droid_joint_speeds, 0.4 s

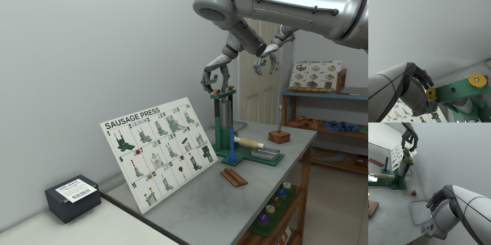R joints 109 91 -112 110 119 -39 -17, 613 -382 1054, 0 0 -100, 71 70 -1, 45, tips 14 20 134, 25 81 135, 7 81 135, -11 43 71. L joints 102 47 -96 118 64 -79 114, 645 60 1033, -1 -2 -100, -96 -28 1, 38, tips 14 -24 134, 26 -78 135, 7 -78 135, -11 -44 71. Torso joints 692. Base. Camera 108 899 1202, 63 -72 -30, -77 -64 -7

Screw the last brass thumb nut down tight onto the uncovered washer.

[0.00, 0.00, 0.00, 0.01, -0.01, 0.00, 0.01, 0.57, 0.000, 0.000, 0.000, 0.000, 0.000, 0.000, 0.000, 0.000, 0.000, 0.000, 0.000, 0.000, 0.25, -0.54, -0.11, -0.70, 1.12, -0.73, 1.52, 0.64, 0.000, 0.000, 0.000, 0.000, 0.000, 0.000, 0.000, 0.000, 0.000, 0.000, 0.000, 0.000, 0.001, 0.000, 0.000, 0.000]
